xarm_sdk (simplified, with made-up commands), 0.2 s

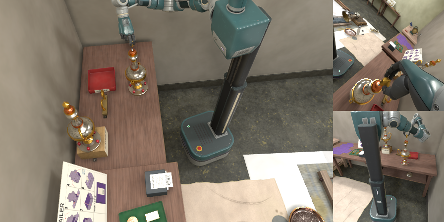R 468 -308 1164, 0 0 -100, 8 100 0, 22, tips 15 26 124, 24 64 125, 6 63 125, -10 43 56, -22 42 51. Base. Camera 669 761 2165, -19 -48 -86, -93 36 0
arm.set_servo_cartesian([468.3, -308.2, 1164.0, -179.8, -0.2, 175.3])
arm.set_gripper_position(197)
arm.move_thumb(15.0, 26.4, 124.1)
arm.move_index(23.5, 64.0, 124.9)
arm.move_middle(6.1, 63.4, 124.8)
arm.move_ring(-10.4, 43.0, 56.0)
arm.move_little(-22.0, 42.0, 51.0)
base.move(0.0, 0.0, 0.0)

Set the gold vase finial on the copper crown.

arm.set_servo_cartesian([470.2, -306.9, 1154.3, -180.0, -0.1, 175.3])
arm.set_gripper_position(64)
arm.move_thumb(15.6, 46.5, 118.1)
arm.move_index(22.2, 55.6, 121.9)
arm.move_middle(5.6, 50.5, 119.0)
arm.move_ring(-10.6, 42.9, 55.7)
arm.move_little(-21.3, 41.1, 51.3)
base.move(-0.1, -0.1, 0.0)
